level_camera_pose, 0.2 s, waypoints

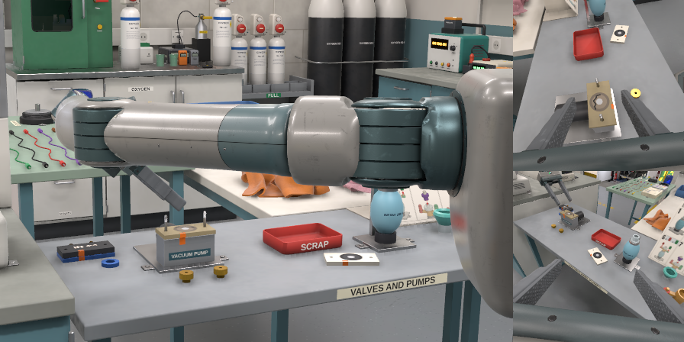R 474 292 1551, -74 51 44, 53 3 85, 128. L -165 424 1663, 65 69 31, 42 0 -91, 80. Base. Camera 568, 0 22 98, 100 -2 0
R619573638426551544553503585128 L459606666565569531542500409080 B500500500

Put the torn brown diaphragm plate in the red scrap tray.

L462613667565570530542500409080
